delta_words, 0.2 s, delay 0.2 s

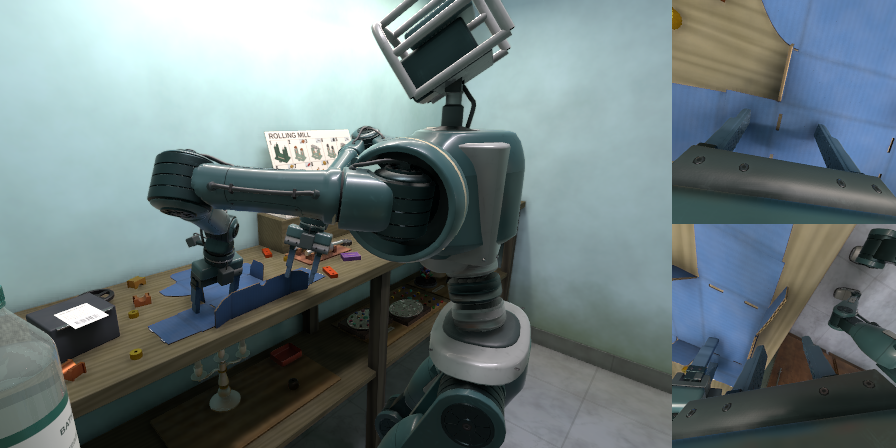R -90 381 877, -25 96 -17, 97 23 -10, 50. L -298 433 842, -21 96 19, 67 0 74, 89. Base. Camera 449, 0 27 96, 100 0 0

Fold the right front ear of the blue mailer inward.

R right 36 down 19 away 14 tipnear 7 cw 29 tipright 8 L right 1 down 10 near 2 cw 1 open 1 B500500500
